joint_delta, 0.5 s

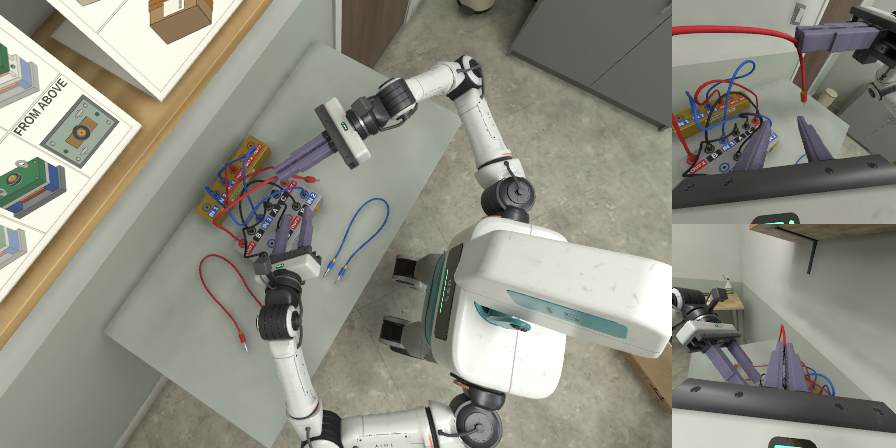R joints 94 62 -56 114 -91 51 17, 540 -136 408, 71 65 -27, 68 -74 0, 5. L joints 81 25 -52 93 -82 65 15, 508 -79 291, 16 -86 -49, -80 -40 44, 48. Torso joints 324. Base. Camera 371 91 1085, 6 -22 -97, -97 -24 0

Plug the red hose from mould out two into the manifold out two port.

R500500500501499499501496 L476484511559501441585500 B500500500
